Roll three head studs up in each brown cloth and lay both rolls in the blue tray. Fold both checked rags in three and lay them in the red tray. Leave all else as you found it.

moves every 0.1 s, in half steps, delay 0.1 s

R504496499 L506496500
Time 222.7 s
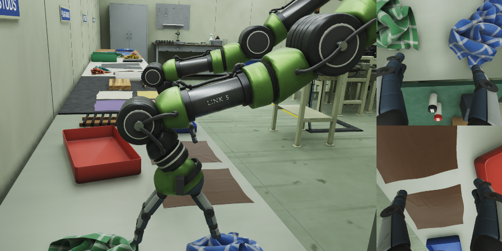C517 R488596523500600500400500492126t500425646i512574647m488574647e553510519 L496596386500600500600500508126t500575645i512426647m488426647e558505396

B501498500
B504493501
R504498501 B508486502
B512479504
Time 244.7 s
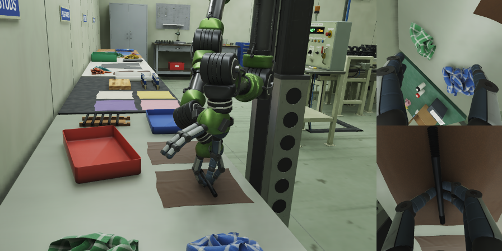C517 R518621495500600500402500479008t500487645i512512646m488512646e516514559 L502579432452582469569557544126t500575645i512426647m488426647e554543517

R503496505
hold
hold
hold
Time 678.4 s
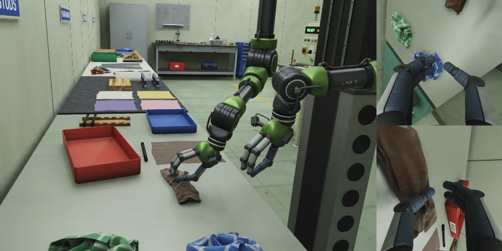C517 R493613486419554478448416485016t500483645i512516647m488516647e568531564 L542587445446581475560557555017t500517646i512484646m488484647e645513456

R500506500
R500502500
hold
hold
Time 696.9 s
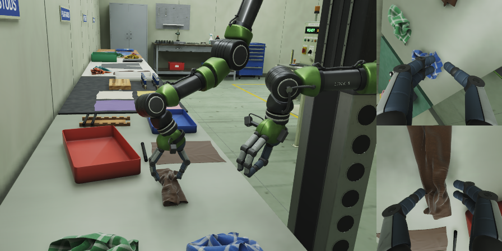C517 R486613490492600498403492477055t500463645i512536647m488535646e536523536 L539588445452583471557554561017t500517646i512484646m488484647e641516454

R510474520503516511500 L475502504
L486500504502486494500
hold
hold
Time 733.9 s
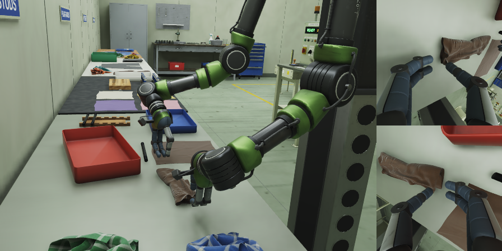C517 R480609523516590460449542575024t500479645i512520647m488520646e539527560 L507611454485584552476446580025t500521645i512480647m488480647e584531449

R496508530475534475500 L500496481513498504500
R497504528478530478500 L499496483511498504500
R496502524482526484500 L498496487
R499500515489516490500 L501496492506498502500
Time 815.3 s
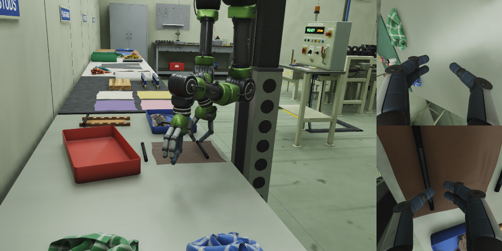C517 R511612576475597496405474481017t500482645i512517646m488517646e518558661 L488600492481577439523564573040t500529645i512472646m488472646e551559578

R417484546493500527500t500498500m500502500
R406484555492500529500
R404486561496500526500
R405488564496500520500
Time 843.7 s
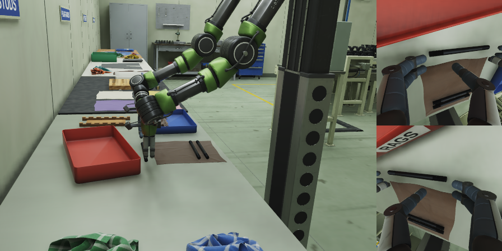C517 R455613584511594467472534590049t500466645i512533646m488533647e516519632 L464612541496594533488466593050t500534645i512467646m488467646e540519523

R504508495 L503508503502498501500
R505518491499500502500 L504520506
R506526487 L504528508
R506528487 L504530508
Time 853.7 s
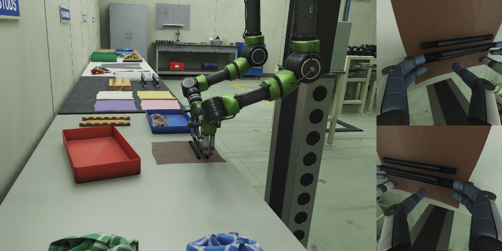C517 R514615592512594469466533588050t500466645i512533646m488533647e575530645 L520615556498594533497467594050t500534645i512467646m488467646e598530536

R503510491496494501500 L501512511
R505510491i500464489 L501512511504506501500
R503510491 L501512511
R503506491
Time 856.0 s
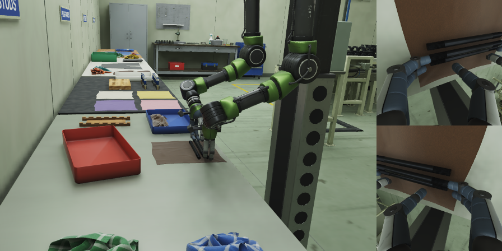C517 R513618594512594469464534587046t500465645i512523645m488533647e574530644 L521618554499594534499466594046t500535645i512476645m488467646e595531536

Ri500499499 Li500501500
Ri500501500 Li500499500
Ri500503500m500505500 Li500497500
Ri500504500m500505500 Li500495500m500497500
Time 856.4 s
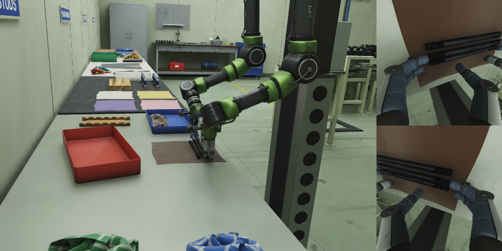C517 R513618594513594468464534587057t500459645i512528645m488538646e573530644 L521618554499594534500466594058t500542645i512472646m488461646e595531536

Ri500506500m500505500 Li500494500
Ri500508501m500506500 Li500492501m500497501
Ri500509501 Li500492501m500497501
Ri500507501 Li500493501m500496501
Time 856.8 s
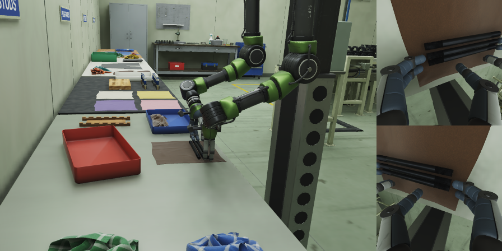C517 R513618593513594468463534587061t500458645i512535646m488539646e573530644 L521618554499594534500466594062t500542645i512464646m488460646e595531536

Rm500506500 Li500496500
Rm500506501
Ri500502500m500506501
R501500503i500503500m500506501 Lm500495500
Ri500502500m500507501 L503500499
R501500504i500501500
R501500504 L503500497m500495500
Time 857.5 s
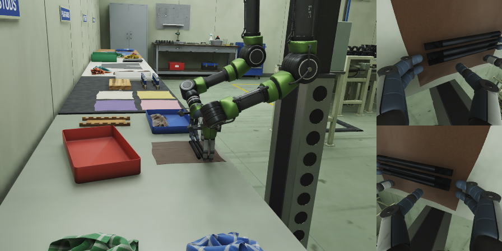C517 R513618594513594468463534587065t500458645i512540646m488540647e573530644 L521618554499594534500466594065t500542645i512460647m488460647e595531536

R501500504m500507500 L501500496m500495500
R501500504
Lm500495500
hold
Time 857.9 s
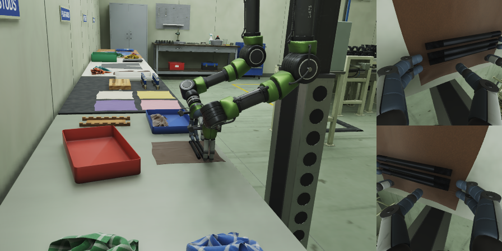C517 R513617594513594468463534587065t500458645i512541646m488541647e573530644 L521618554499594534500466594065t500542645i512459646m488459647e595531536

hold
R501492503502496501500t500504500i500496500m500499500 L503492499500502500500t500496500i500504500m500502500
R501484503501494503500t500512500i500488500m500489500 L503482497499506502500t500488500i500512500m500511500
R501472504503488503500t500512500i500488500 L503470497497510503500t500488500i500512500m500512500
R501466504503484505500t500512500i500488500m500488500 L503466497494516504500t500488500i500512500m500512500
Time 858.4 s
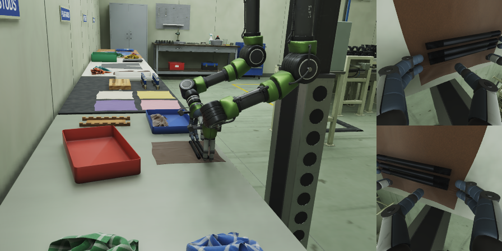C517 R513617594513594469462534586058t500463646i512537647m488540647e574530644 L521617554499594534501466594058t500538645i512463647m488462647e596531536

R503470505504478508500t500510500i500489500m500488500 L503472497494520504500t500489500i500511500m500512500
R504482506503474509500t500505500i500495500m500489500 L503482497492526506500t500495499i500504499m500504499
R506492506505470510500t500504500i500495500m500494500 L505490497491530508500t500498500i500502500m500502500
R506496506507468511500t500503499i500498499m500498499 L507496498489532507500t500497500i500502500m500502500
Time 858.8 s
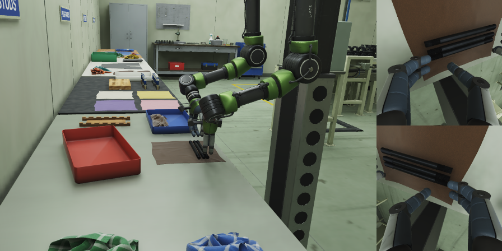C517 R513612595512595472451530582030t500476646i512524647m488523647e574530645 L521612553500595531513470594031t500524645i512476646m488475646e596531536

R508498507507466511500t500509497i500494498m500496498 L511498499489534509500t500489497i500509498m500509498
R512498508506464513500t500502500i500499500m500498500 L513500500489534509500t500499500i500501500m500501500
R514500509506464513500t500505499i500496499m500495499 L515498499489534509500t500493498i500507499m500506499
R516500508506464513500t500496502i500501501m500501501 L517500499489534509500t500504502i500498501m500499501
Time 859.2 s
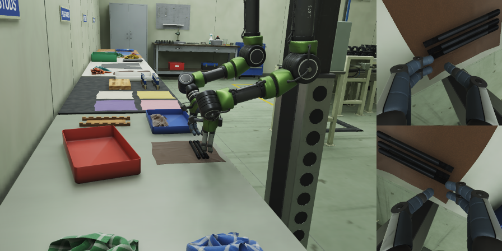C517 R514612596511597477437525574021t500482644i512520645m488520646e573530645 L522612553501597526529475593020t500518644i512481645m488480645e596531535

R518500508506464513500 L519500500489534509500
R521500507506464513500t500496501i500502501m500502501 L521500501489534509500
R521500507506464513500 L521500501489534509500
R523500508507466511500 L521500501489534509500
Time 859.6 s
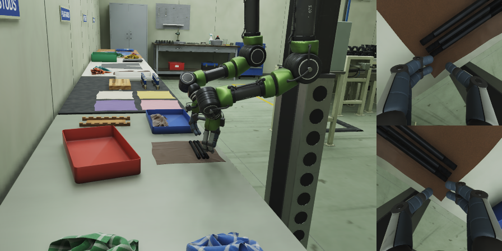C517 R517612598508598483421516559025t500478646i512520646m488521647e574530646 L525612552500598519548484586025t500521645i512480646m488479646e597530535

R521500507507466511500 L520500502489534509500
R521502507507466511500 L520500502489534509500
R521502507506464513500 L520500502489534507500
R520502504506464513500 L520502502489534507500
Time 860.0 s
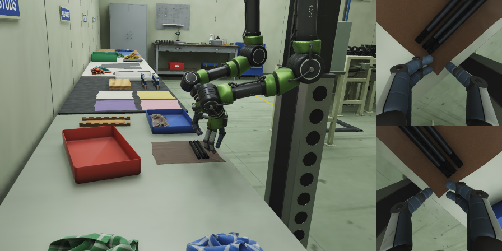C517 R520613599505599488410509543026t500478645i512521646m488521647e575530648 L528612552498599513564491577025t500522646i512479646m488479646e600530534

R520504502506464513500 L518504502489534509500
R520508502506464513500 L520508504489536509500
R522514503506466513500 L519514506489536509500
R520518502506466513500 L519520506489534509500
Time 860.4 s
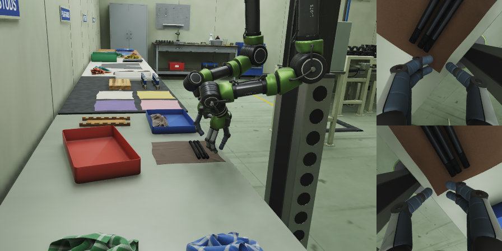C517 R522613600500600492403502525026t500478645i512521646m488521647e576530650 L531613553496600507577499564025t500522646i512479646m488479646e601530532

R518522502506466513500 L515522505489532509500
R514524502507468511500 L513524504491530508500
R508524501506478508500 L507524504494522504500
R504522499 L506524502
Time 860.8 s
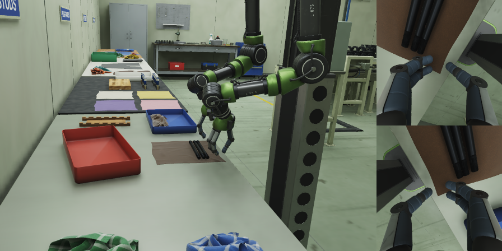C517 R525617600494600495400495508026t500478645i512521646m488521647e575530652 L533617553492600503587506549025t500522646i512479646m488479646e602530531

R503520499 L502520501
R502516501 L502514501
L502508501
L502504501
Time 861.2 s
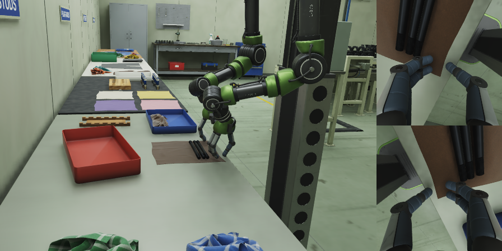C517 R525620600493600495400493504026t500478645i512521646m488521647e575530652 L533620554492600502589506546025t500522646i512479646m488479646e601530531

hold
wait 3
L500500500
R500502500 L498502499
hold
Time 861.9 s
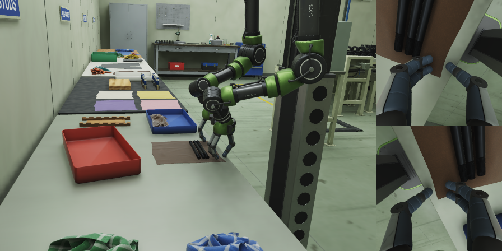C517 R525620600493600495400493504026t500478645i512521646m488521647e574530651 L533620554492600502589506546025t500522646i512479646m488479646e600530531

hold
hold
R500502500
Lt500501500
L500502500
R500504500
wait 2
L502504501
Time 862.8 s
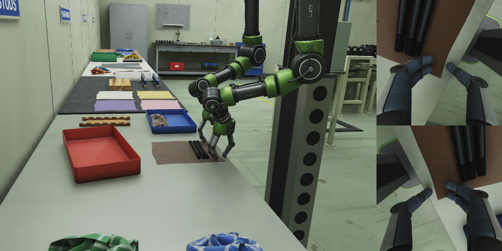C517 R525621600494600495400494504025t500478645i512521646m488521647e574530651 L533621553492600502589506546025t500522645i512479646m488479646e600530531

hold
Rt500500501 L502502501
hold
L500502500
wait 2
Rt500505500i500495500m500495500 Lt500496500i500504500m500504500
R496502501 L498502499
R494502500t500505500i500495500m500495500 L494502498t500496500i500504500m500504500
R491502501t500505500i500495500m500495500 L492502497t500496500i500504500m500504500
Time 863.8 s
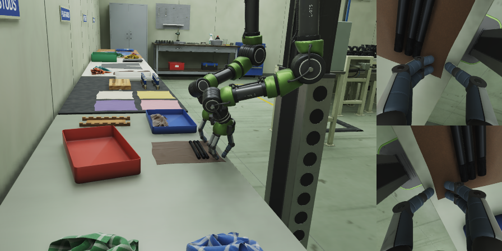C517 R525621600494600496400494504018t500482645i512517646m488517647e574530651 L533621554492600502589506546019t500519645i512482646m488482646e600530531

R492502499t500505500i500495500m500495500 L493502496t500496500i500504500m500504500
R492502499t500505500i500495500m500495500 L495502496t500496500i500504500m500504500
R492502499t500505500i500495500m500494500 L495500496t500496500i500504500m500505500
R491502501t500505500i500495500m500494500 L495502496i500505500m500505500
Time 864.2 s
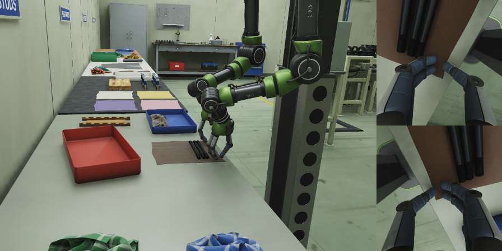C517 R524621600493600496400494504005t500488645i512511647m488511647e573530650 L532621553492600502589506546009t500514645i512487646m488487646e599530531

R489502501t500504500i500495500m500494500 L493502496t500496500m500505500
Rt500504500i500495500m500494500 L493502496i500505500m500505500
R494502500t500504500i500495500m500495500 Lt500497501i500505500m500505500
Rt500505500i500495500m500495500 Lt500497501i500505500m500505500
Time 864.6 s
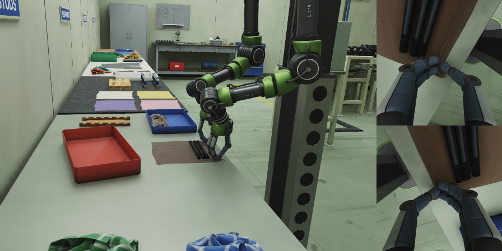C517 R522621600493600495400493504000t500493645i512506647m488504647e573530650 L531621552492600502589506546001t500510645i512492647m488493646e598530532

Rt500505500i500495500 Lt500496500i500505500m500505500
R500504500t500502499i500499499m500498499 L498504499t500495500i500505500m500505500
Rt500510495i500492496m500491496 Lt500495500i500505500
Rt500518490i500485492m500485492 Lt500495500
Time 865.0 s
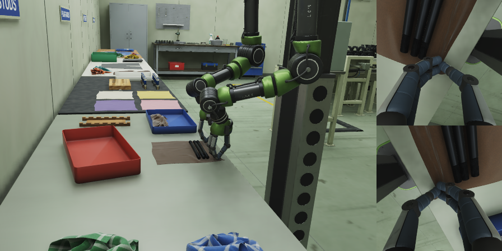C517 R522621600493600496400493504000t500494646i512503647m488503647e573530650 L530621552492600502589506546000t500508646i512497647m488497647e598530532

Rt500523487i500482491m500481490 L498504499i500502499m500502499
L498504499499500502500t500490495i500509496m500509496
Lt500482490i500515492m500516492
Lt500477485i500520489m500520489
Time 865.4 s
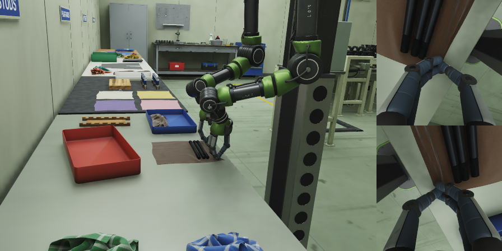C517 R522621600493600495400493504000t500497644i512501646m488501646e572530649 L530621552492600502589506546000t500505646i512499647m488498647e598530532

L503502499t500478487i500518490m500519490
hold
hold
hold
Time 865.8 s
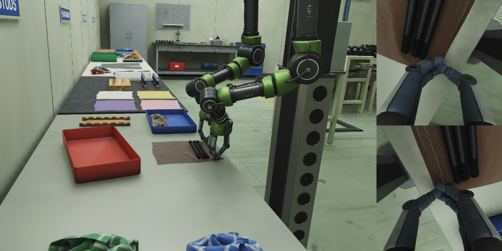C517 R522621600493600495400493504000t500497644i512501646m488501646e572530649 L530621552491600502589507546000t500503644i512500646m488500646e598530532

R502498501 L501498498
R500494500 L501494498
R500488500 L500488500498500499500
R498482499 L498484499
R494478498499500497500 L497480501
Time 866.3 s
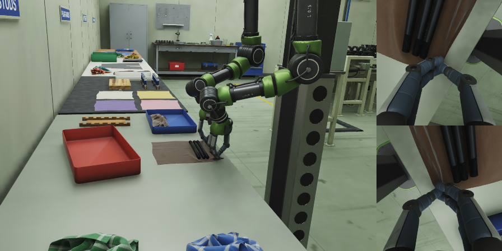C517 R522620600493600495400493504000t500498644i512501646m488500646e573530650 L530619552492600502589507546000t500503644i512500646m488500646e598530532

R492476497499500496500 L496480499501500496500
R489478496498500493500 L492480497502500494500
R486480498499500491500 L489482496505500491500
R484484497499500491500 L486486498505500491500
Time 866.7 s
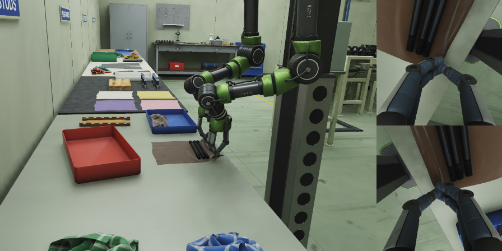C517 R520616600496600495400496505000t500498644i512501646m488500646e572530649 L529616552494600502589504546000t500503644i512500646m488500646e597531532

R486488498501500492500 L488490498
Ri500484491 L494494500502500494500
hold
R500498500
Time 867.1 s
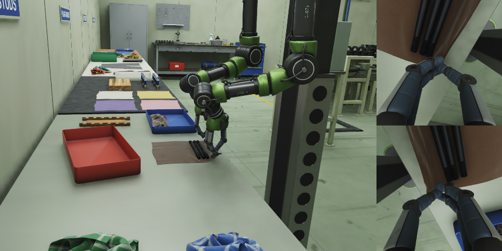C517 R518615599500600495400500504000t500498644i512501646m488500646e570531647 L527615552497600504589501546000t500503644i512500646m488500646e595531533

Rt500497501i500503500m500504500
hold
Ri500502500
Rt500509496i500493497m500493497
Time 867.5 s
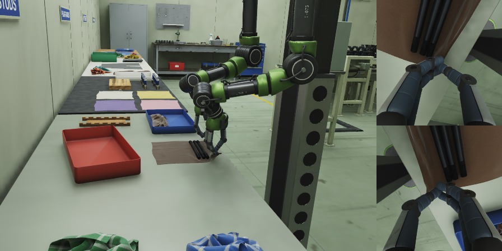C517 R518615599500600495400500505000t500495645i512504646m488504646e569531647 L527615552498600504589500546000t500503644i512500646m488500646e594531533

Rt500508497i500494498m500494498
Rt500501500i500498500m500498500
Rt500499500i500499500m500499500
Rt500499500i500500499m500500499
Ri500500499m500500499
Rt500501500i500499500m500499500
Rt500502500i500498500m500498500
hold
Rt500500499i500499500m500499500
Rt500499500i500500499m500500499
Ri500501500m500500499
Rt500501500i500499500m500499500
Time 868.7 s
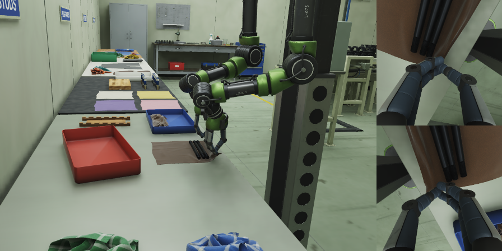C517 R518615599500600495400500505000t500495645i512504647m488504647e569531647 L527615552498600504589500546000t500503644i512500646m488500646e594531533

Rt500502499i500498499
Ri500498499
Rt500501500i500499500
Ri500499500m500499499
hold
Rt500500499i500500499
Rt500500499
Rt500501500i500499500
Rt500502499i500498499m500498499
hold
Rt500501500m500499500
Rt500502500
hold
Rt500501500i500499500
Ri500499500
Ri500499500
Rt500500499i500499500m500499500
hold
hold
Rt500501500i500499499m500499499
Rt500502500i500499499
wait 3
Rt500501500
hold
hold
Rt500500499i500499500
Rm500499500
hold
Rt500502499i500498499m500498499
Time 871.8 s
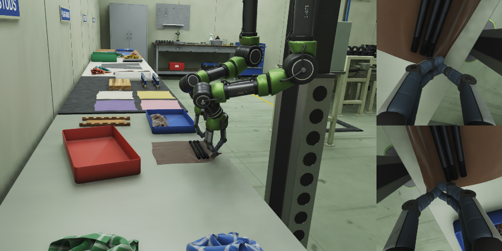C517 R518615599500600495400500505000t500495645i512504647m488504647e569531647 L527615552498600504589500546000t500503644i512500646m488500646e594531533

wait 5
R506498500
R510500501499500502500t500497500i500504500m500504500
R516500501501500504500t500486501i500513501m500513501
R521502501t500479501i500515500m500515500
R521502501503500505500t500482500i500518500m500519500
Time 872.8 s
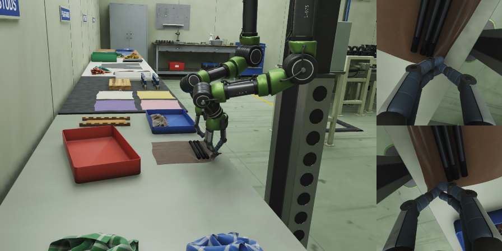C517 R519615599499600495400499505006t500488645i512510647m488510647e571531648 L527615552498600504589500546000t500503644i512500646m488500646e594531533

R521502501501500504500t500489500i500513500m500513500
R517502499502500507500
R515504499
R513508498
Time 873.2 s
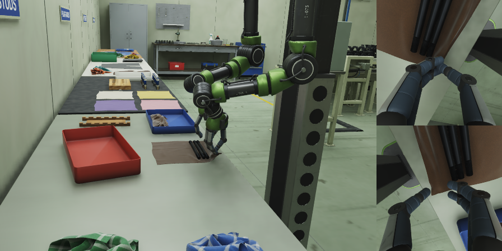C517 R522615599496600496400496505035t500473646i512525647m488525647e573530650 L527615552498600504589500546000t500503644i512500646m488500646e594531533

R511510497
R509514499
R507516498
R507518498
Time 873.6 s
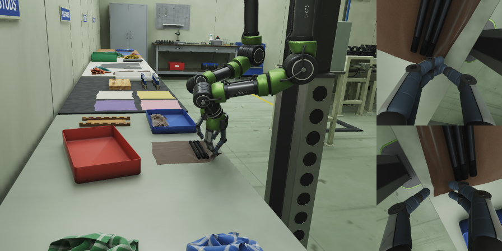C517 R523617599495600496400495505036t500473646i512526647m488526647e573530650 L527615552498600504589500546000t500503644i512500646m488500646e594531533

R504518499
R503516499
R502512501
hold
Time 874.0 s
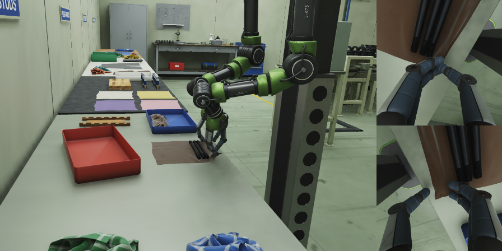C517 R524620599495600496400495505036t500473646i512526647m488526647e572530650 L527615552498600504589500546000t500503644i512500646m488500646e594531533

hold
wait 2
R502502501
R502504501
R500506500
